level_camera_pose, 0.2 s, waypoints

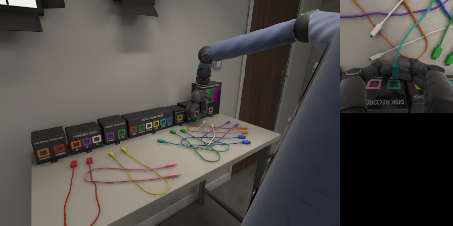R 155 378 1004, -10 99 4, -80 -6 -59, 8, tips 0 -18 158, 15 9 159, -15 15 160. Base. Camera 423, 0 33 95, 100 0 0
R539595501490599504420494441008t500500500i500500500m500500500 B500500500

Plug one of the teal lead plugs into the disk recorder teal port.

R537595503490599504420494441000t500513492i500490495m500489494 B500501500
